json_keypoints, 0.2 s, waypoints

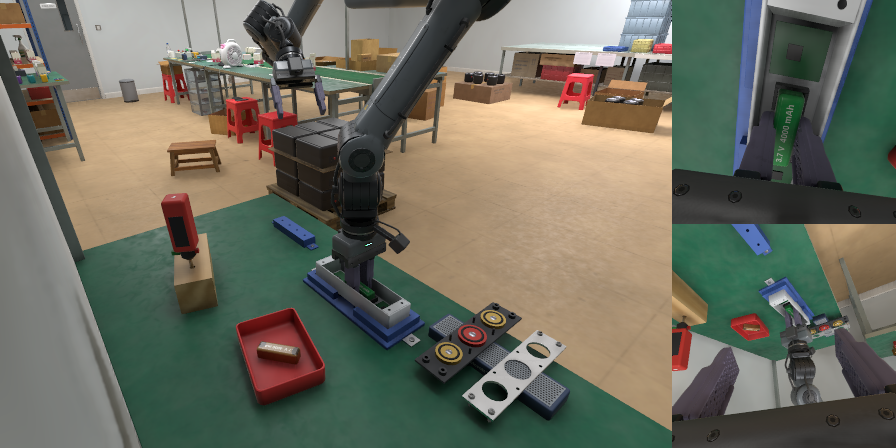R 304 54 313, 11 64 -76, -98 18 0, 94. L 355 411 39, 0 0 -100, 98 17 0, 21. Base. Camera 685 951 515, -41 -78 -47, -88 47 -2
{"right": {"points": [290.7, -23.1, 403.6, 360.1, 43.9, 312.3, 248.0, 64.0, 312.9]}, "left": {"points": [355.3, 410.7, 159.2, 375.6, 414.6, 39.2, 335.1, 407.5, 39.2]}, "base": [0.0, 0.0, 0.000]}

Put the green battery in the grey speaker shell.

{"right": {"points": [290.8, -23.1, 403.5, 360.2, 43.8, 312.2, 248.2, 63.9, 312.7]}, "left": {"points": [355.5, 410.8, 162.8, 365.4, 412.7, 42.8, 345.6, 409.3, 42.8]}, "base": [-0.1, 0.1, 0.000]}
